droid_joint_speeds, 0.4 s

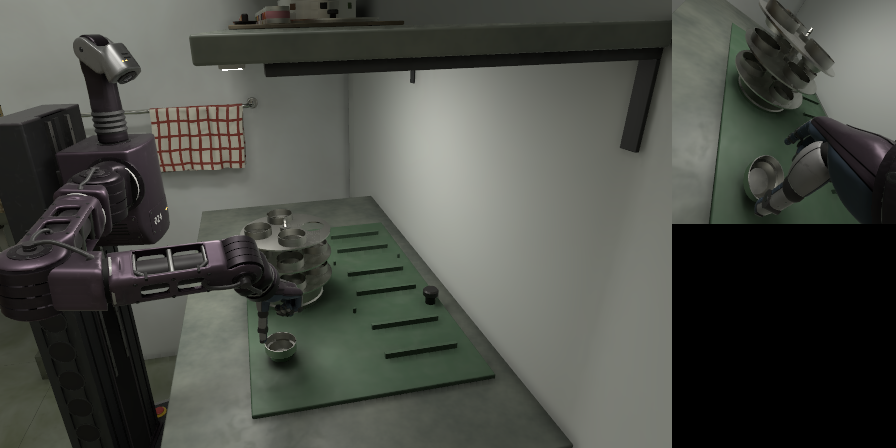R joints 84 86 -89 108 114 -58 -47, 407 -309 928, -1 0 -100, 50 87 0, 52, tips 12 -5 105, 13 83 106, 6 37 62, -9 34 55, -18 33 50. Torso joints 623. Base. Camera 499 -1017 1424, 3 92 -39, 100 -4 -3

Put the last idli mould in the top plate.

[-0.09, -0.01, -0.04, -0.06, 0.00, 0.11, -0.08, 0.36, 0.000, 0.000, 0.000, 0.000, 0.000, 0.000, 0.000, 0.000, 0.000, 0.000, 0.000, 0.000, 0.000, 0.000, 0.000, 0.000, 0.000, 0.000, 0.000]
